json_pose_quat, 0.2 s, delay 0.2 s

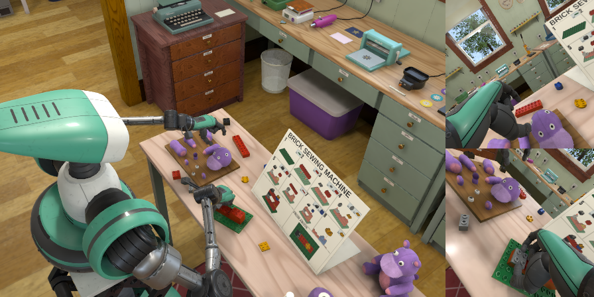R 416 29 22, -1 7 -100, 95 33 1, 15, tips 16 25 107, 17 66 108, 7 45 63, -10 43 56, -22 42 51. L 556 238 139, 38 -16 -91, -91 9 -39, 33, tips 15 -14 125, 15 -80 125, 7 -44 74, -10 -40 66, -22 -39 60. Base. Camera -124 -786 1254, 41 59 -69, 82 -58 -1
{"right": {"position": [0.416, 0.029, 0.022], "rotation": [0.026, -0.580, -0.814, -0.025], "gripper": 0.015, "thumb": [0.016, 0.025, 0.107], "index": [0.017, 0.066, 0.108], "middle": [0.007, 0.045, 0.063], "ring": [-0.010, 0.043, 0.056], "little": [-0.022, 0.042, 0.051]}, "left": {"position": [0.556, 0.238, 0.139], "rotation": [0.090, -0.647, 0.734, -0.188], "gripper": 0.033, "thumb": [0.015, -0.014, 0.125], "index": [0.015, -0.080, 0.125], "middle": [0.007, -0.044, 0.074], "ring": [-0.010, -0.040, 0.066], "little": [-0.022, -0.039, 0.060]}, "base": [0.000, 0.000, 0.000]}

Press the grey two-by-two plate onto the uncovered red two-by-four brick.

{"right": {"position": [0.417, 0.029, 0.021], "rotation": [0.025, -0.580, -0.814, -0.026], "gripper": 0.018, "thumb": [0.016, 0.023, 0.107], "index": [0.017, 0.068, 0.108], "middle": [0.007, 0.045, 0.062], "little": [-0.021, 0.042, 0.051]}, "left": {"position": [0.556, 0.238, 0.138], "thumb": [0.015, -0.014, 0.124], "middle": [0.007, -0.044, 0.073], "little": [-0.021, -0.039, 0.059]}}
